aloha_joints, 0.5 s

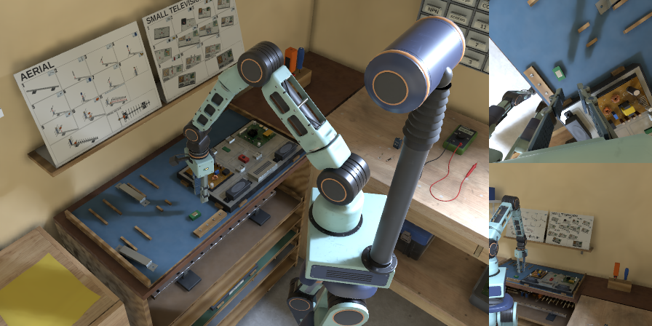R joints 29 43 5 108 -6 29 -58, 460 -200 88, 1 0 -100, 62 -79 1, 34. Torso joints 440. Base. Camera 173 936 1299, 9 -73 -68, -99 -14 1
[0.499, 0.748, 0.080, 1.878, -0.113, 0.511, -1.010, 0.25, 0.440, 0.000, 0.000, 0.000]

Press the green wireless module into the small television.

[0.439, 0.777, 0.124, 1.869, -0.177, 0.494, -1.079, 0.25, 0.440, 0.000, 0.000, 0.000]
